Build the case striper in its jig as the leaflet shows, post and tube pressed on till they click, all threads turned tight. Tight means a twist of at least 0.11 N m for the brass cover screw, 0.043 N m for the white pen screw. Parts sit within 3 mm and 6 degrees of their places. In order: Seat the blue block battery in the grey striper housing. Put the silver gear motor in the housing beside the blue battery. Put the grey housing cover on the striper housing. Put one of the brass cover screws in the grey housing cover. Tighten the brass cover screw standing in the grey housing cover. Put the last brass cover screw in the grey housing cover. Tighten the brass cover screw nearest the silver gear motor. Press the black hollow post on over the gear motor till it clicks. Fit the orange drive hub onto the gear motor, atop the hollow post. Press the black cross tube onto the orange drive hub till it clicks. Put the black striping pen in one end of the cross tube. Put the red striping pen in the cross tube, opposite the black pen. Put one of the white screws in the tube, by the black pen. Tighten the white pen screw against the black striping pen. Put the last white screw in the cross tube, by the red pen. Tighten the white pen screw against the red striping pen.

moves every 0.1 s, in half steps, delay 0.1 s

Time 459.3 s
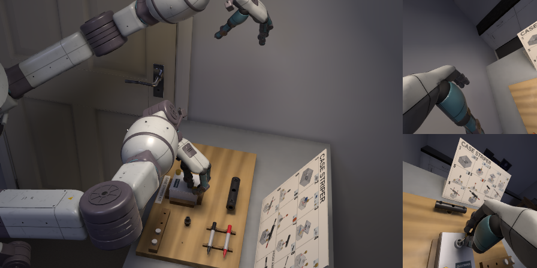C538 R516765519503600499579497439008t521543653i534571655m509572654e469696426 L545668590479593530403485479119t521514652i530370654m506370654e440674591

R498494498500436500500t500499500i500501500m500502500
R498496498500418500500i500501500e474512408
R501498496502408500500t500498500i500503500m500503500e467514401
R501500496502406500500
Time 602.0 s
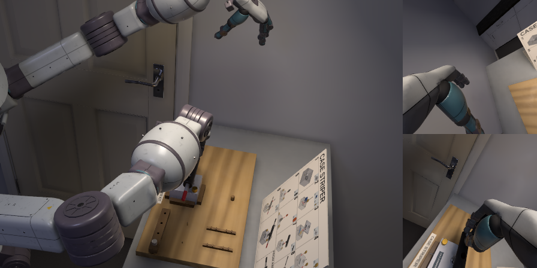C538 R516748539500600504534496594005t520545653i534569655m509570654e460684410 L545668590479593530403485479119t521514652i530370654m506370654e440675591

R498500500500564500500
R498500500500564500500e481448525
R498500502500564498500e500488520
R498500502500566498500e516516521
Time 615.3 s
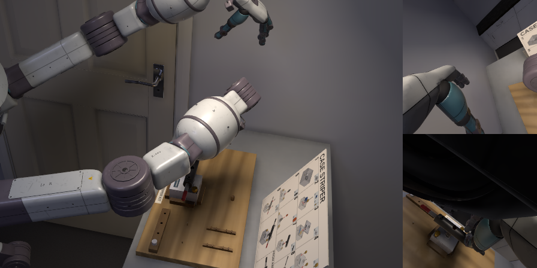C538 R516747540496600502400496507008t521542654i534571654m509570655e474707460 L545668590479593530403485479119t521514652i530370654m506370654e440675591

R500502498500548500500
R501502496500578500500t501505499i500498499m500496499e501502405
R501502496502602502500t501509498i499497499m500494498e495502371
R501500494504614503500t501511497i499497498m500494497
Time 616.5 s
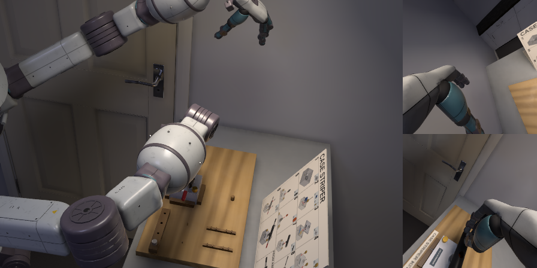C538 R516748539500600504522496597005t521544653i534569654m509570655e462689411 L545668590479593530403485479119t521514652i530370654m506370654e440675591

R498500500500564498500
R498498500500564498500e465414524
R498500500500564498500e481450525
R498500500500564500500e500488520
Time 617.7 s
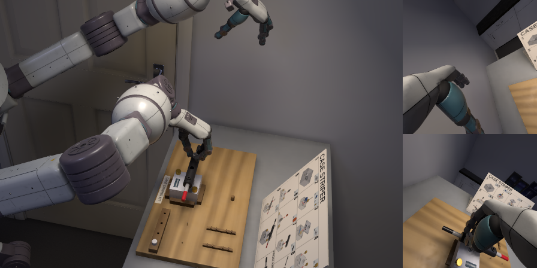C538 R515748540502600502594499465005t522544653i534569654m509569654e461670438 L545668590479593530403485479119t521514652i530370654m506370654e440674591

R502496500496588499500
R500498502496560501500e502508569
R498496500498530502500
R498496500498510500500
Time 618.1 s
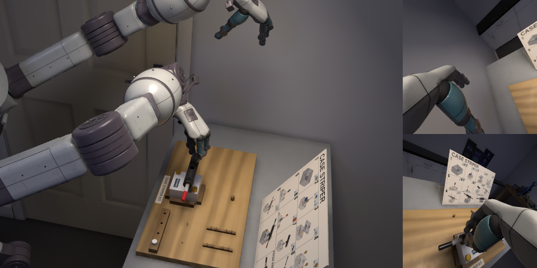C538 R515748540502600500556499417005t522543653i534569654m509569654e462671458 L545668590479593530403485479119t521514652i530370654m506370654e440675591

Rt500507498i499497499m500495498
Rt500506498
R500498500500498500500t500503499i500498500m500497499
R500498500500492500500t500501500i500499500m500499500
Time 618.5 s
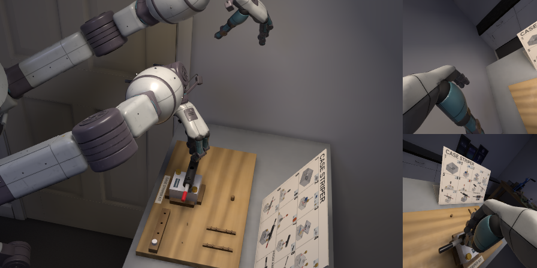C538 R515748540502600499552498415006t522543653i534569654m509570655e462671459 L545668590479593530403485479119t521514652i530370654m506370654e440675591

R498498500500480498500t500499500i500500499m499500500
R498494500500464498500i500501500m500501500
R498492498500442500500i500501500e492484442
R498496498500416500500t500499500i500501500m500502500e502508409
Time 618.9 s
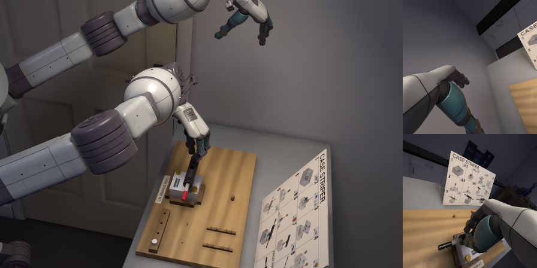C538 R515747540503600499563498422008t522541653i534570654m509570655e462670456 L545668590479593530403485479119t521514652i530370654m506370654e440675591

R498500498500396500500t500496500i500504499m500505499e511538374
R499502496500386500500i499505499m500505499
R501502496502388500500t500499500m500503500e496544365
R501500496502394498500i500502501m500502500
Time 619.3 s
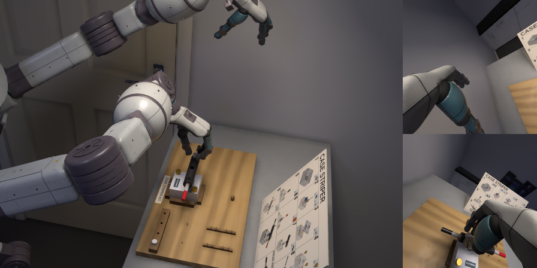C538 R515747540503600500598497479015t522538653i534574654m509575654e463675434 L545668590479593530403485479119t521514652i530370654m506370654e440675591

R498498498502400498500i500501501e492550397
R500498498502408500500
R502500498504416501500e497552436
R504504499504422501500
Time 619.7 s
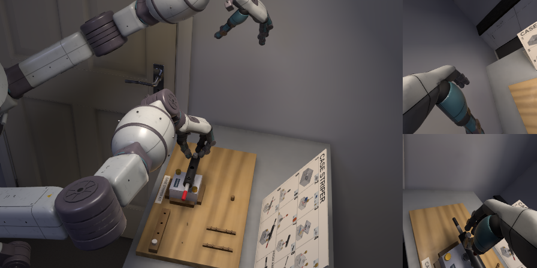C538 R515746539503600501588496548017t522539653i534577655m509577654e461683414 L545668590479593530403485479119t521514652i530370654m506370654e440675591

R502502498504426501500
R502500498502428502500
R502500498502430502500e523586498
R504502501502426502500
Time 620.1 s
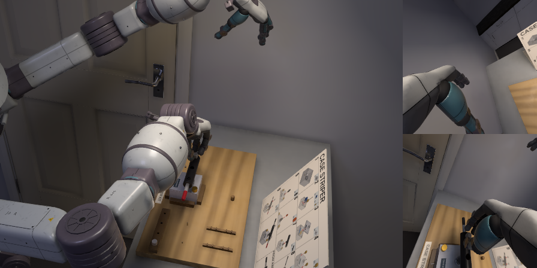C538 R515746539502600504551496586017t522539653i533577655m509577654e463695407 L545668590479593530403485479119t521514652i530370654m506370654e440675591

R504504501502424502500
R504502501500420502500
R504502501500414502500e530550568
R502502502500406502500
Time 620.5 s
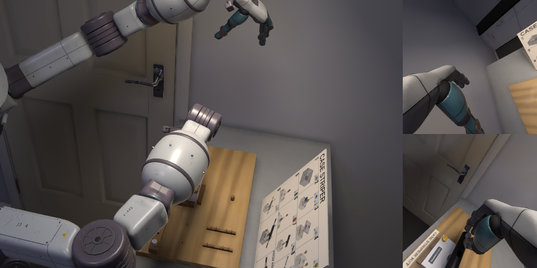C538 R516747539501600505501495600017t522539653i533577655m509577654e468710412 L545668590479593530403485479119t521514652i530370654m506370654e440675591

R501502504498398500500e531526611
R501502504498390500500
R501500506498386502500e520484648
R499502506496386501500
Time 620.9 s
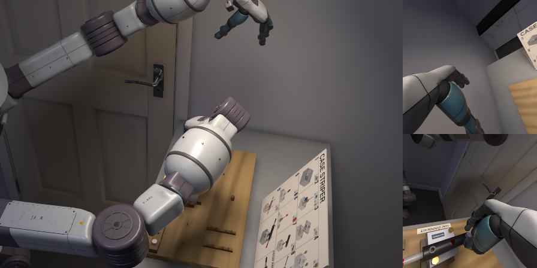C538 R516747539499600505436495576017t522539653i533577655m509577654e474717432 L545668590479593530403485479119t521514652i530370654m506370654e440674591

R499498506496400499500e504464635
R497502504496420499500e494452599
R500498500496450499500e491444561
R500496498496478499500
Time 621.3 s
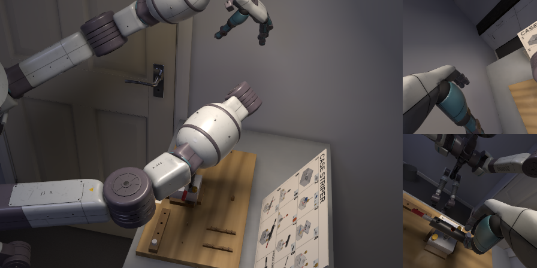C538 R516747540496600504402496517017t522539653i533577655m509577654e475711457 L545668590479593530403485479119t521514652i530370654m506370654e440675591

hold
hold
hold
hold
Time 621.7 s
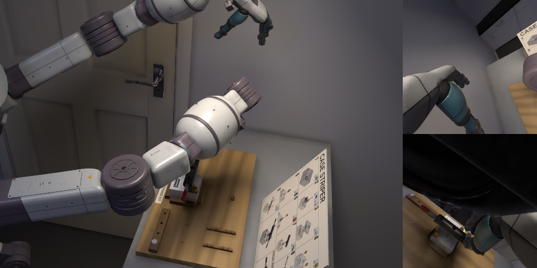C538 R516747539496600502400496507017t522539653i533577655m509577654e474706460 L545668590479593530403485479119t521514652i530370654m506370654e440675591

R498502502t500502500i500498500m500498500
Rt500505500i500495500m500495500
R498504500t500505500i500495500
Rt500505500i500494500m500495500
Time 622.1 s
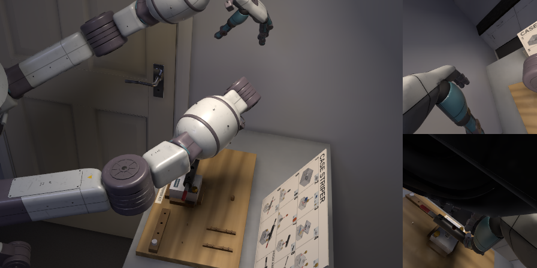C538 R516747540496600502400496507013t522541653i534575655m509575654e474707460 L545668590479593530403485479119t521514652i530370654m506370654e440675591

R500504500t500499500i500494500m500495500
R500502500500502500500i500494500m499500500
R500502500500522502500t500504499i500499499m500499499
R500502498500548502500t501510498i499499499m500498499
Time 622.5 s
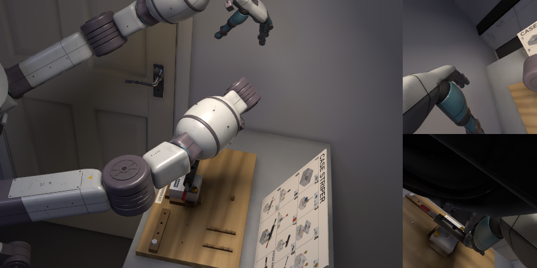C538 R516747540496600502400496508008t521541654i534568655m509570655e474707460 L545668590479593530403485479119t521514652i530370654m506370654e440675591

R501502496500578500500t501513496i499497498m500495498e501500405
R501502496502600500500t501513496i499495498
R499500496504614501500m499494498e486490351
R499500496504616501500
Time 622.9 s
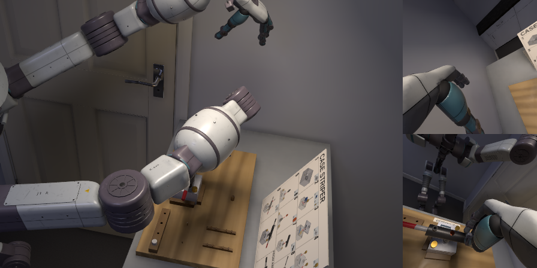C538 R516748540497600502416497554005t521545653i534569655m509571654e474707444 L545668590479593530403485479119t521514652i530370654m506370654e440674591

R496500497504610501500t502511497e465466366
R496500499504604501500
R496500499504594501500e457438411
R496500499504584499500
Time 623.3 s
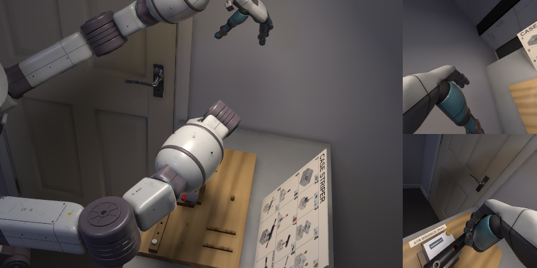C538 R516748539499600503478497598004t521545653i534569654m509570654e468700418 L545668590479593530403485479119t521514652i530370654m506370654e440674591

R498500500504578499500e458416460
R498500500502572498500
R498500500502566498500e461402503
R498500502500564498500
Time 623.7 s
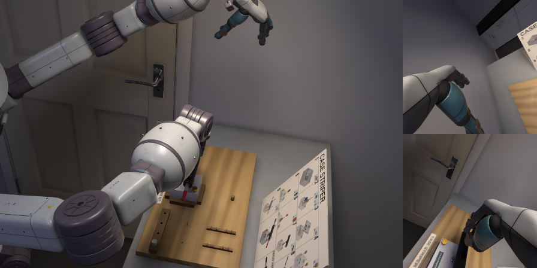C538 R516748539500600504534496594004t521545653i534569655m508570654e460684410 L545668590479593530403485479119t521514652i530370654m506370654e440675591

R498500500500562500500e467414526
R498500500500564500500e481448525
R500500500500566498500e500486520
R500500502498566498500e515512521
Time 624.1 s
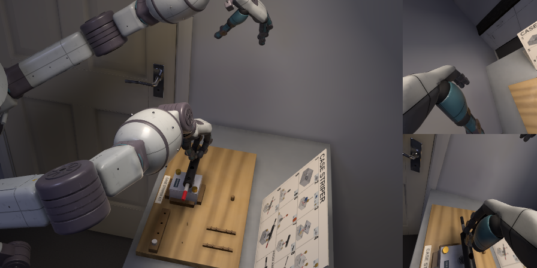C538 R515748539501600504571496570004t521545653i534569655m509570655e454669414 L545668590479593530403485479119t521514652i530370654m506370654e440674591

R500500502498574500500e528530534
R500502502498590500500e534530559
R500502502498606500500
R499502504498614500500e514474623
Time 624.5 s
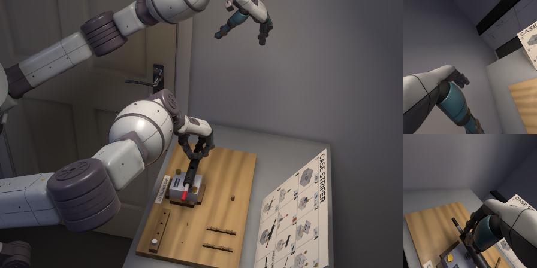C538 R515748539502600503597497524003t519546653i534568654m509571655e459673421 L545668590479593530403485479119t521514652i530370654m506370654e440674591

R502500502496616499500
R502498500496618501500t507510497i499498499m500492496e505482639
R502498500496610501500
R500500500496588501500i500502501m500491496e502502602
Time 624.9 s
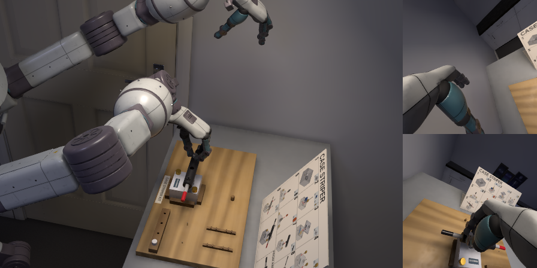C538 R515748540502600502585499447002t518546652i533564653m509574656e462670445 L545668590479593530403485479119t521514652i530370654m506370654e440675591

R500500500496560501500
R498500500498530500500
R498500500498510500500t503508498i500504501m498488495
Rt503509498
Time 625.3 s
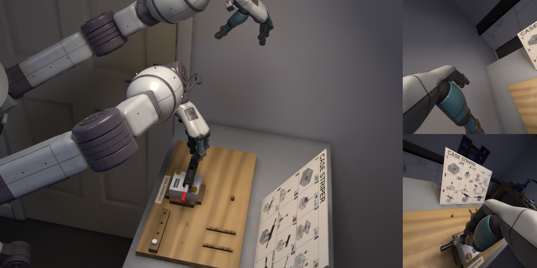C538 R515747540502600499553499415002t521547652i533563653m510575656e462670459 L545668590479593530403485479119t521514652i530370654m506370654e440675591

Rm499487494
R498502500
R498502500500498500500t502505499i500501501m500492497
R498498500500494498500t500501500i500501500m499499500
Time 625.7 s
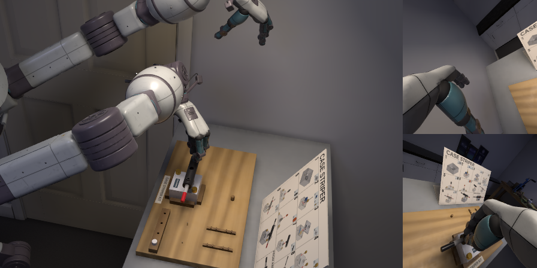C538 R515747540502600499552498415002t521547653i533564653m509575656e462670460 L545668590479593530403485479119t521514652i530370654m506370654e440675591

R498496500500484498500t500499500i500501500m499500500
R498496498500468500500m499501500
R501494496500448500500t500499499i500501500
R499496496500426500500t500499500i500502500m500501500
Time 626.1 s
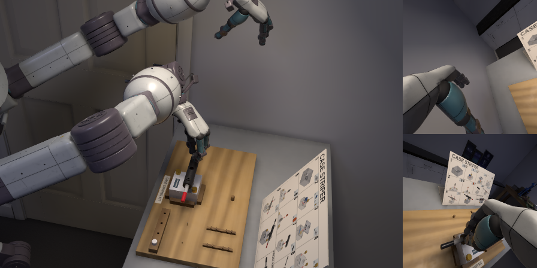C538 R515747540503600499562498422004t521546653i533565653m508577656e462670456 L545668590479593530403485479119t521514652i530370654m506370654e440675591

R496500497500408500500t500496500i500505500m500504499e507526392
R496500497500400500500t500494500i500510501m501503499
R499500496502400500500t500494500i501511501m501500499
R501498496502400500500t500497500i501510501m501498499e494538385
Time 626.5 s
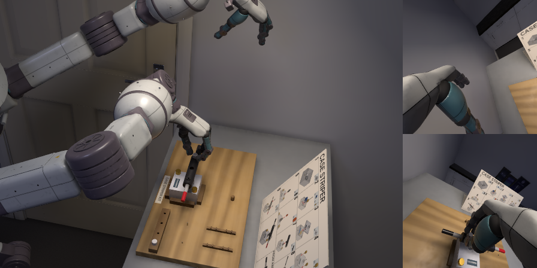C538 R515747540503600500595497470013t521542653i533571653m508580656e463673438 L545668590479593530403485479119t521514652i530370654m506370654e440675591

R501500496502400498500i501503501
R500498498502404498500i500499501m500498500e493550405
R501498496502410500500m500499500
R502498498504416501500e498550443
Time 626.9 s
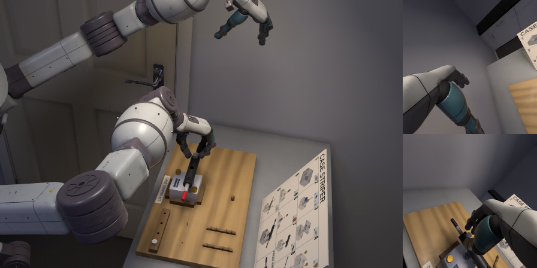C538 R515747539503600501593497537019t521539653i534579655m509578655e462682417 L545668590479593530403485479119t521514652i530370654m506370654e440675591

R504500499504422501500
R504500499504428501500
R502500500502438500500
R502500500502456500500
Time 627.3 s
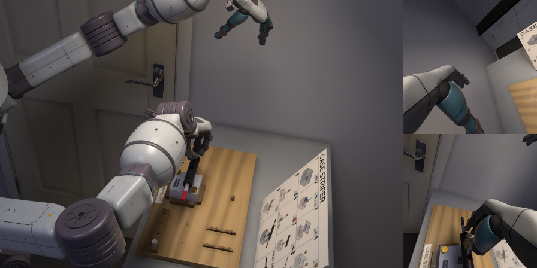C538 R515747539502600503559496581018t521539653i534577655m509577655e462692408 L545668590479593530403485479119t521514652i530370654m506370654e440675591

R502500500502478500500e504518499
R500500500502492500500
hold
hold
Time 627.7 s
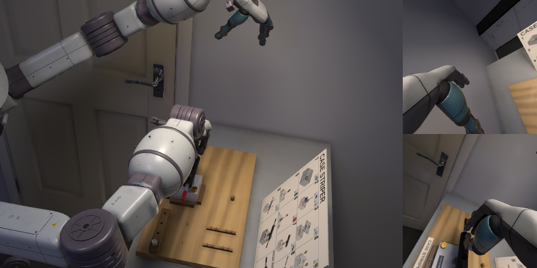C538 R515747539501600505542495591018t521539653i534577655m509577655e463697407 L545668590479593530403485479119t521514652i530370654m506370654e440675591

R500502500t501502501i500496500m500496500
R502506500t501503501i500494500m500494500
R502506500t500504501i500494500m500494500
R500504500t500506500i500494500m500494500
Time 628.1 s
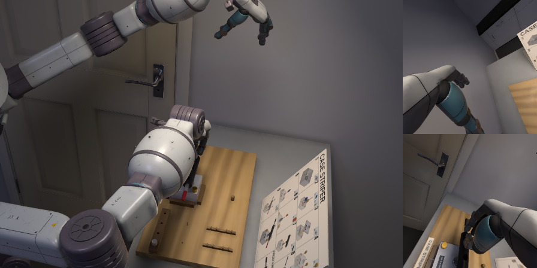C538 R515747539501600505541495591013t521540654i534574655m509574655e463698407 L545668590479593530403485479119t521514652i530370654m506370654e440675591

Rt500506500i500494500m500497500
R498502500500504500500t500503499
R500502500500520500500t501507498i499497499m499496498
R500502500500540502500t501512496i499496498m499493497
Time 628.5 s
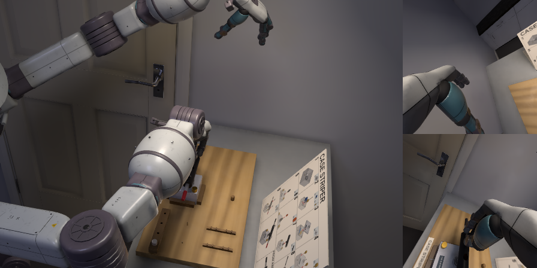C538 R515747539501600505542495591006t521543654i534569656m510571656e463698407 L545668590479593530403485479119t521514652i530370654m506370654e440675591

R498502500500558502500t502515495i499495497m499492496
R498500502500568500500e501480516
R497500504498574500500t504514496i498494498m499491496e517520528
R499500504500586500500e526530545
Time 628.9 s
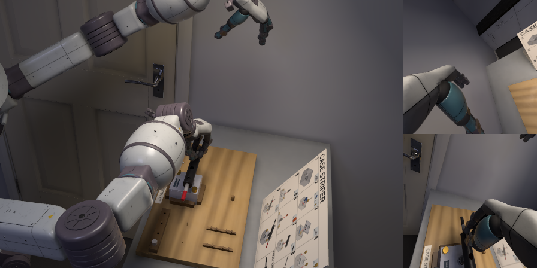C538 R515748539501600504572496570003t519545653i534567654m509571655e462692408 L545668590479593530403485479119t521514652i530370654m506370654e440675591

R499500504500598500500t507514496m499489495
R499500504498602500500
R500500502496604499500e517462607
R500500502496604499500t511513496i499499499e510450616
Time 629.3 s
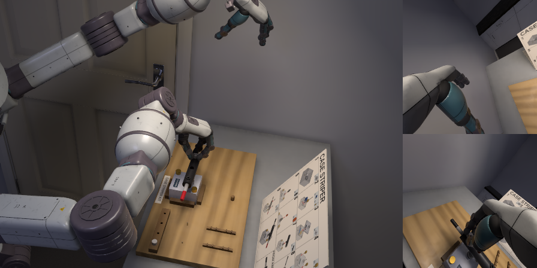C538 R515748540502600503599498513001t515546652i533564654m509572656e467694420 L545668590479593530403485479119t521514652i530370654m506370654e440675591

R502500500496604499500e505456617
R502500500498602502500e500460622
R502500500498596502500t506512497i501503502m500487495e487444618
R500500500498580502500e481444596
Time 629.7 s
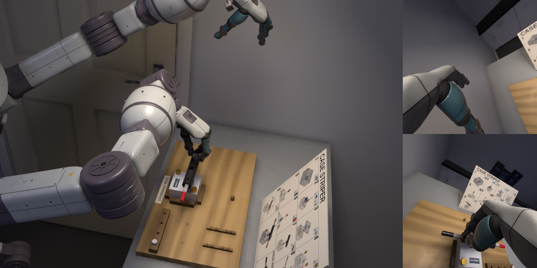C538 R515748540503600501583498444001t520547653i532561652m509575656e468685443 L545668590479593530403485479119t521514652i530370654m506370654e440675591

R496500499498558502500
R498500498498530502500t502511497i499498499m498486494
Rt502510497m498487494
Rt503511496m499486493
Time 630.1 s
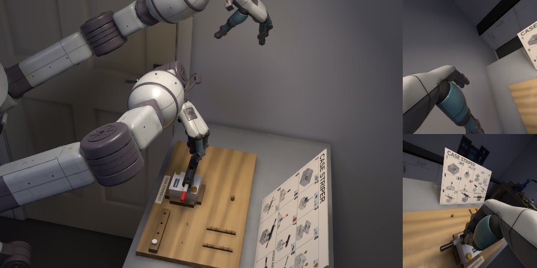C538 R515748540502600499552498415001t522546653i533562653m510574657e466679457 L545668590479593530403485479119t521514652i530370654m506370654e440675591

Rm499485493
Rt503508498m499490496
R498500500500494500500t501502500m499498499
R500498500500484498500t500500501i500501500m500501500
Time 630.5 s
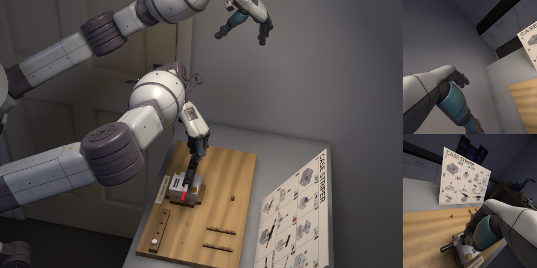C538 R515748540502600499552498415001t521546653i532562653m509573656e466679457 L545668590479593530403485479119t521514652i530370654m506370654e440675591

R498496498500468500500t500499500
R498494498500452500500i500502500m500501500e494486452
R499494496500432502500t500499499m500501500
R496496497500414500500t500496499i500504500m500504499e492494407
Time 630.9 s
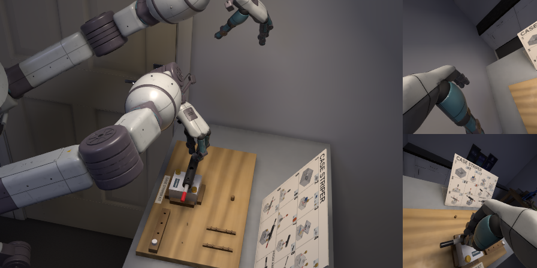C538 R515747540503600499568497427005t521544654i532563653m509576657e466678452 L545668590479593530403485479119t521514652i530370654m506370654e440675591

R496500497500406500500t500493500i501512501m500505499
R496500497502404500500i501514501m500502499e492518389
R499500496502404500500t501498500i501513501m500499499
R499498496502410498500i500504501e489532394
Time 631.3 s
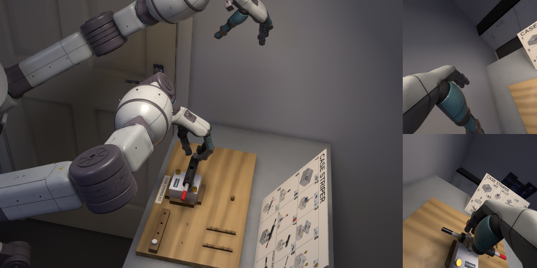C538 R515747540503600500598497479019t521538653i533574654m509580655e464678433 L545668590479593530403485479119t521514652i530370654m506370654e440675591

R500498498502426498500t500501500i500499501
R500496500502446500500t500501500i500497500m500499500
R500498502502472500500
hold
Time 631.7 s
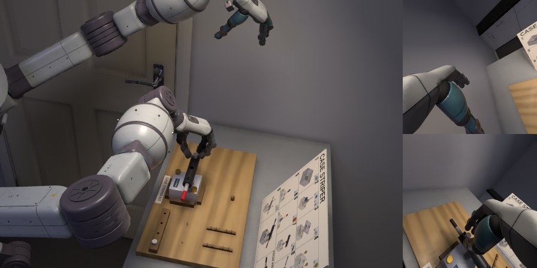C538 R515747539503600502595497531019t521538653i533578655m509578655e463684418 L545668590479593530403485479119t521514652i530370654m506370654e440675591

R500500500
hold
hold
R500502500m500499500
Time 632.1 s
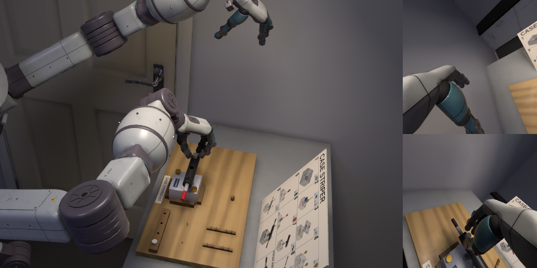C538 R515747539503600502594496534018t521539653i533577654m509577655e463685416 L545668590479593530403485479119t521514652i530370654m506370654e440675591

R500504500t500503500i500497500m500495500
R500506500t500504500i500496500m500494500
Rt500504500i500496500m500494499
R500502500t500504500i500496500m500494499
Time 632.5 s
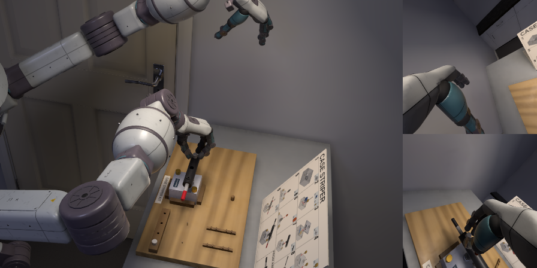C538 R515747539503600503594496534012t522541653i534575654m509573655e463686416 L545668590479593530403485479119t521514652i530370654m506370654e440675591

R500500500500502500500t500504500i500496500m500495500
R500502502500518500500t500499500i500495500m500501500e501486518
R500502502500540500500t500503499i500499499m500499499
R499504504500566500500t500508498i499498499m500497498e506468566
